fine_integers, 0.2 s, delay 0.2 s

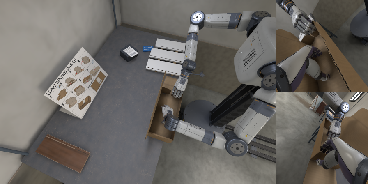R 418 120 55, 4 16 -99, 24 96 17, 30, tips 15 24 124, 21 69 125, 4 69 125, -12 70 122, -28 72 110. L 502 293 17, 26 -5 -96, 14 99 -2, 81, tips 14 1 124, 20 -94 125, 4 -94 125, -13 -95 121, -27 -93 108. Base. Camera 611 689 982, 10 -49 -86, -98 -19 0
41817,12017,5537,3867,30839,2628,3014,1523,2417,12414,2060,6912,12513,412,6950,12538,-1214,6990,12181,-2787,7245,10951,50169,29324,1711,1937,28652,-489,8055,1432,128,12420,1987,-9437,12503,413,-9417,12509,-1268,-9450,12147,-2726,-9349,10760,0,0,0

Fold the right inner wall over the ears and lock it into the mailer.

41572,10053,5201,8457,29667,2533,3021,1507,2399,12414,2059,6928,12516,416,6928,12489,-1218,7005,12186,-2781,7282,10949,50215,29334,724,1934,28713,-324,7987,1454,112,12423,2187,-9438,12581,365,-9367,12491,-1264,-9466,12146,-2814,-9621,10714,8,4,-1
